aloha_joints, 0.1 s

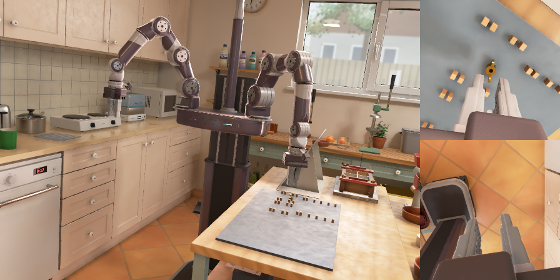R joints 44 23 5 115 1 37 -44, 321 -434 261, 0 1 -100, 0 -100 -1, 27. L joints 49 25 48 102 0 5 152, 249 408 81, 0 0 -100, -36 93 0, 17. Torso joints 870. Base. Camera 1740 576 486, -92 -34 -18, -36 93 10
[0.862, 0.430, 0.841, 1.777, 0.006, 0.090, 2.647, 0.18, 0.760, 0.405, 0.094, 2.005, 0.010, 0.639, -0.763, 0.28, 0.870, 0.000, 0.000, 0.000]

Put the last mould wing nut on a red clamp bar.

[0.864, 0.455, 0.853, 1.756, 0.038, 0.070, 2.610, 0.18, 0.761, 0.406, 0.094, 2.004, 0.010, 0.639, -0.764, 0.28, 0.870, 0.000, 0.000, 0.000]
